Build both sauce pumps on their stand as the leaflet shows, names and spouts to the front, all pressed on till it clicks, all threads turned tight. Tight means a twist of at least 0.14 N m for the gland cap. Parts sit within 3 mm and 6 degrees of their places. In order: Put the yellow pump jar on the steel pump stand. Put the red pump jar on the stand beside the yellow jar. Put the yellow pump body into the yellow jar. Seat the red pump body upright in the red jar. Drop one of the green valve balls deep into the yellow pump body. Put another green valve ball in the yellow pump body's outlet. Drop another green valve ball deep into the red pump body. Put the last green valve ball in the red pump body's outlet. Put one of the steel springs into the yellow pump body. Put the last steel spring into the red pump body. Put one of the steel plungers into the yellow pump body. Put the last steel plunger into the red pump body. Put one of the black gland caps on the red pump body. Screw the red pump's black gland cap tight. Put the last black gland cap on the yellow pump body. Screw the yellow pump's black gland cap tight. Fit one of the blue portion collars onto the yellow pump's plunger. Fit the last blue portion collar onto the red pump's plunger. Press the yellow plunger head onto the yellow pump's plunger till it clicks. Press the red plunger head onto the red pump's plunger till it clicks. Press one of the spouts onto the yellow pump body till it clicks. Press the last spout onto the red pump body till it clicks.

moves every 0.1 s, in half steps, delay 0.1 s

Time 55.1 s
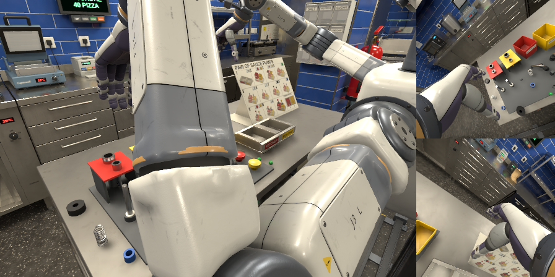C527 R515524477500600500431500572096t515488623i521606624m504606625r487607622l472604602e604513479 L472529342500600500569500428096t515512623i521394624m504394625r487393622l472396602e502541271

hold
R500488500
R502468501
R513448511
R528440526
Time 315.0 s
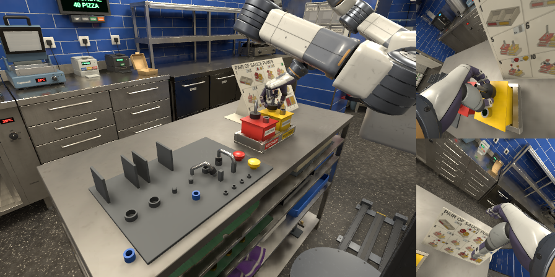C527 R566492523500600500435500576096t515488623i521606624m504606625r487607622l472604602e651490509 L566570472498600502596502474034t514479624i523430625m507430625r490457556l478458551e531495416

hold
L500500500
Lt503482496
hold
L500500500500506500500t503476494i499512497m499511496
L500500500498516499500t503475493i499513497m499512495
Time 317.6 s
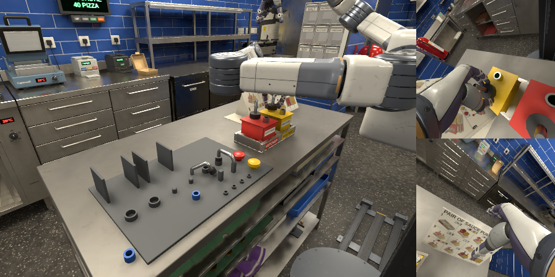C527 R566492523500600500435500576096t515488623i521606624m504606625r487607622l472604602e651490510 L566571472501600500400501491033t515479624i524430625m506430624r490457556l478458551e513525398

L499500498501616502500
L500500500501616502500e561482581
L500500500501616502500e563460574
L500500500501616504500e565426565
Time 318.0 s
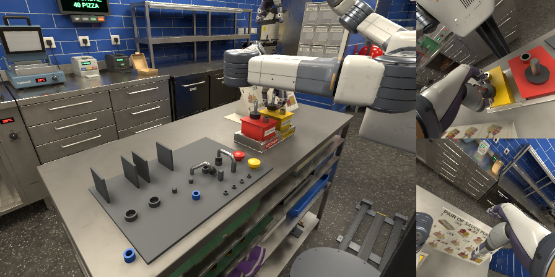C527 R566492523500600500435500576096t515488623i521606624m504606625r487607622l472604602e651490509 L566571472502600500425501566034t515479624i524430625m506430624r490457556l478458551e524524415

L498500501501614504500e560418548
L498500499499582504500e543442530
L498500499499542504500
L496500499
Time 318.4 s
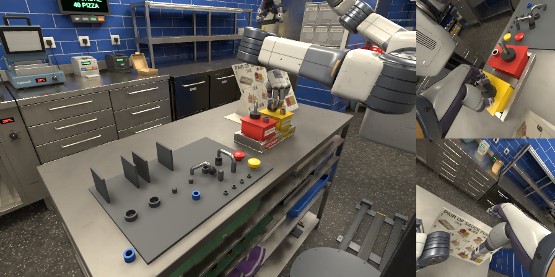C527 R566492523500600500435500576096t515488623i521606624m504606625r487607622l472604602e651490509 L566571472501600499487501599034t516479624i524430625m506430624r490457556l478458551e535511425

hold
hold
hold
Lt501483496i498509498m501507498
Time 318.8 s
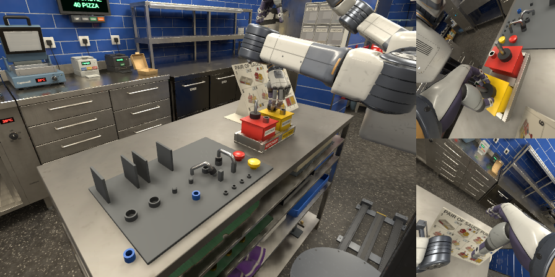C527 R566492523500600500435500576096t515488623i521606624m504606625r487607622l472604602e651490509 L566571472500600499492501600033t515479624i524430625m506430624r490457556l478458551e536510426

L498500501502498499500t500496500i500502500m500502500
Lt500502500i500499500m500499500
L498498501500492500500t500503500i500496500m500497500
L498490501500456500500t501505500i500493500m500494500r500501501l500500501e487496489
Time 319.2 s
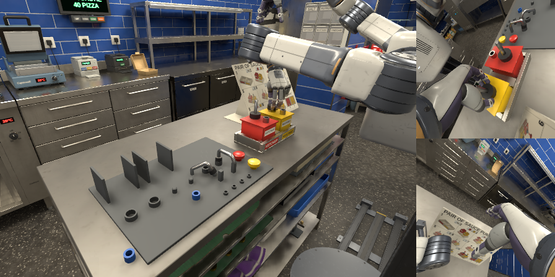C527 R566492523500600500435500576096t515488623i521606624m504606625r487607622l472604602e651490509 L566571472500600500491500600037t514481624i524429626m506429625r490457556l478458551e535510426

L500484500500414500500i500493500m500493500r500502503l501502503e467496468
L499488498500390500500t500502500i500496500m500496500r500503504l501503504e449500449
L499494498500382500500r500501506l500501503e442498437
L500498500499382498500r500501504l500500502
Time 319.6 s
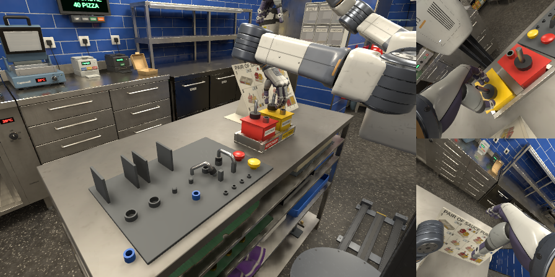C527 R566492523500600500435500576096t515488623i521606624m504606625r487607622l472604602e651490509 L565569472499600500438500578048t515485624i524422625m506422625r490459560l478460554e530510421

L502498499501382498500l500500502e438488415
L502500499502382499500r500500502
L502498499502382499500r500500502l501500502e452470405
L502500499502384499500r500500502
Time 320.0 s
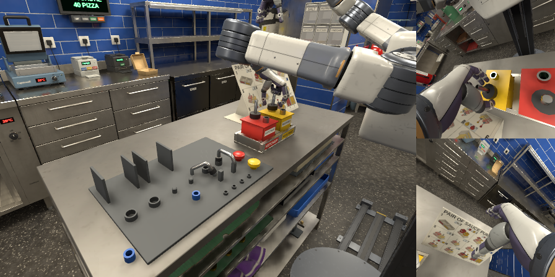C527 R566492523500600500435500576096t515488623i521606624m504606625r487607622l472604602e651490509 L566569472499600499400499508048t515485624i524422625m506422625r490460564l478460557e518508405

L500500500502386499500t500494500i500506500m500505500r500500502l501500503e481440420
L501506502502390499500t500488500i500512500m500511500
L502510501502396499500t500488500m500511500e533388468
L502510499502424499500t501495499i499502499m500501499l500501500e543398491
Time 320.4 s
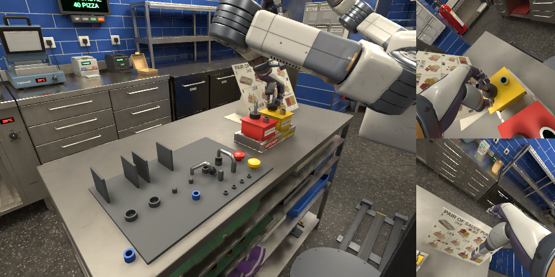C527 R566492523500600500435500576096t515488623i521606624m504606625r487607622l472604602e651490509 L566569472500600500424499436035t514479625i525429626m506429625r490460566l479461559e514497390

L499508498500462500500t502485496i498504498m500502498r500500497l500500498e531440500
Lt504476493i498508498m500507497e511482503
L500506500500500500500t504476493i499509498m500508497r500500497l501499497
L500506500t504475493i499513497m500511497r500500497
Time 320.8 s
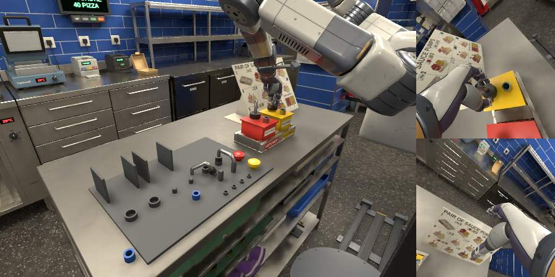C527 R566492523500600500435500576096t515488623i521606624m504606625r487607622l472604602e651490509 L566569472501600500443500418033t514477624i524429625m506429624r490460563l479461558e519483388

Ll501499498
Lr500500497l500500498
L502508499498510501500l500500498
L502506499499544502500r500499497l500500498e466572503
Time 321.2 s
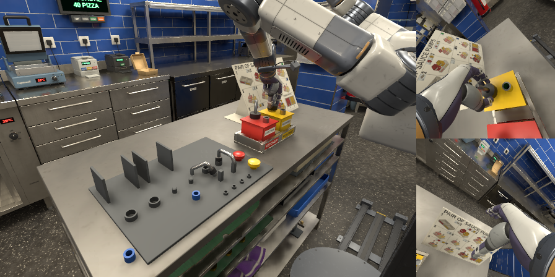C527 R566492523500600500435500576096t515488623i521606624m504606625r487607622l472604602e651490509 L566569472501600501442501418032t514477624i525430625m506430624r490460560l479460555e519483388

L502506499499580502500e457612516
L499508498498604501500r500499498l500499498e473612538
L501508498500616500500e498590563
L501508498500622500500r500499498l500499498e520566582
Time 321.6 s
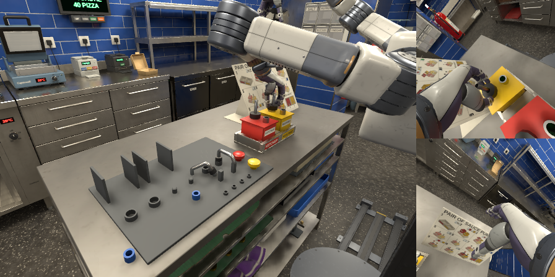C527 R566492523500600500435500576096t515488623i521606624m504606625r487607622l472604602e651490509 L566569472500600500405500469032t515477624i525429625m506430624r490459558l478459552e513504394

L501506496498620501500e537544592
L499506496498620501500
L499506496498622501500r499499499e558522594
L499508496498622501500e565508588
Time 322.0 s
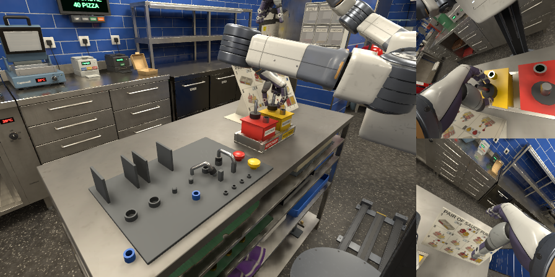C527 R566492523500600500435500576096t515488623i521606624m504606625r487607622l472604602e651490509 L566569472500600501408500539032t514477624i525429625m506430625r490458556l478458551e519510407

L499508496498622501500e563504574
L497508497498622501500e561502565
L498508499498618501500e552494546
L498506499499582502500
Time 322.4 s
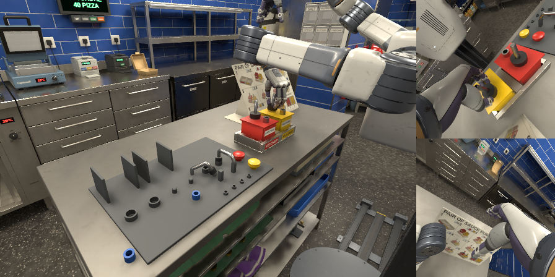C527 R566492523500600500435500576096t515488623i521606624m504606625r487607622l472604602e651490509 L566570472501600500466500594032t514477624i525430625m506430624r490457556l478458551e531511422

L497506497499540502500
L495506497500512500500
hold
hold
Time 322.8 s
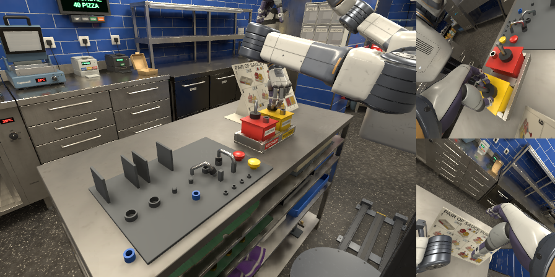C527 R566492523500600500435500576096t515488623i521606624m504606625r487607622l472604602e651490509 L566570472500600500491500600032t514477624i525430625m506430624r490457556l478458551e536509426

L498500501500500500500
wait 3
L500500500500500500500
hold
Lt505475493
hold
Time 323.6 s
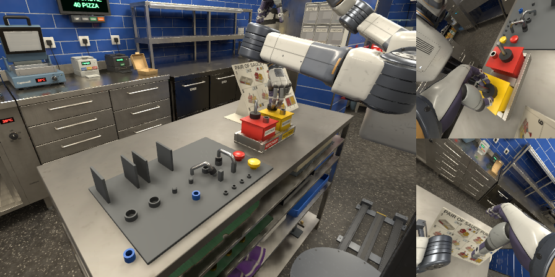C527 R566492523500600500435500576096t515488623i521606624m504606625r487607622l472604602e651490509 L566569472500600500491500600032t514477624i525430625m506430625r490457556l478458551e536509426

hold
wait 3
L498504499t503478494i498511498m500509497
L497508497500502500500t501490498i499505499m500504499
Lt500501500i500499500m500499500
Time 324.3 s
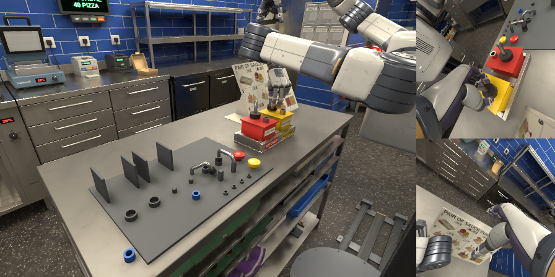C527 R566492523500600500435500576096t515488623i521606624m504606625r487607622l472604602e651490509 L566569472500600500491500600032t515477624i525429625m506430625r490457556l478458551e536510426

L498504499500492500500t500502500i500497500m500497500
L498498499500454500500t500503500i500495500m500495500
L498494499499414498500t501505500i500493500m500493500r500502502l500501501e465504468
L498494499499390498500t501505500i500496500r500502506l501502505
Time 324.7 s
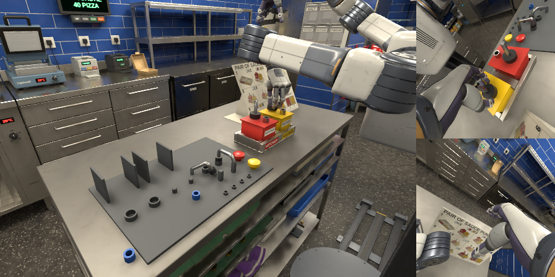C527 R566492523500600500435500576096t515488623i521606624m504606625r487607622l472604602e651490509 L566569472499600500473500596041t514482624i525426625m506426625r490458556l478458551e534510425

L499496498500382500500r500501505l500501504e442498437
L502498499500382500500t500501500i499500500r500500503l500501503
L502498501502382499500t500499500r500500502l500500502e438490415
L502498501501382498500e442482408
